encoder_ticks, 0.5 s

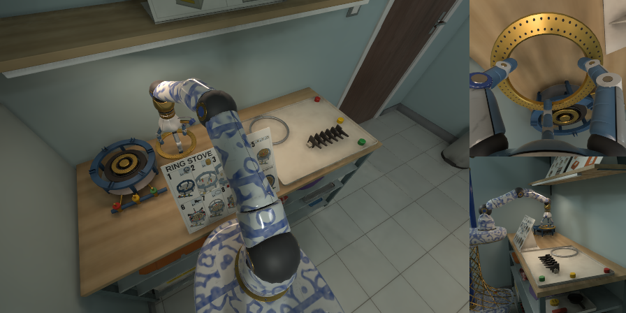R joints 7 59 28 60 -24 67 -105, 659 78 941, -1 3 -100, -55 83 4, 106, tips 0 -62 147, 53 31 150, -52 30 150. Torso joints 582. Base. Camera 6 116 1600, 55 -28 -79, -46 -89 0
2125,2718,2367,2728,1779,2810,855,106,0,-62,147,53,31,150,-52,30,150,582,0,0,2048

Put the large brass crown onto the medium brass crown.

2125,2715,2367,2731,1779,2811,856,142,0,-100,134,99,58,124,-98,58,124,582,1,23,2048
